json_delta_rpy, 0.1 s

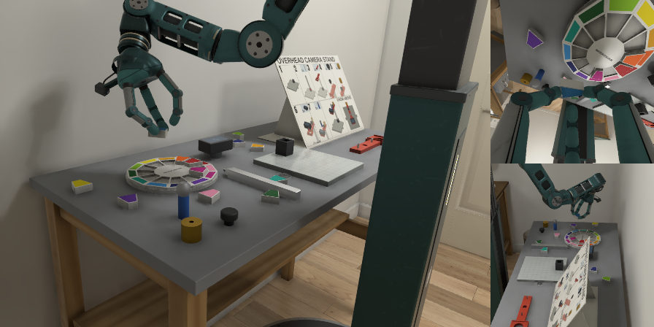R 338 231 140, -49 -11 -87, -2 -99 14, 33, tips 0 -28 152, 24 14 152, -17 10 150. Base. Camera -219 762 317, 53 -79 -32, -82 -57 5

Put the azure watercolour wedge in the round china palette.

{"arm": {"position": {"x": 0.1, "y": 0.4, "z": -12.1}, "grip": 0.13}}
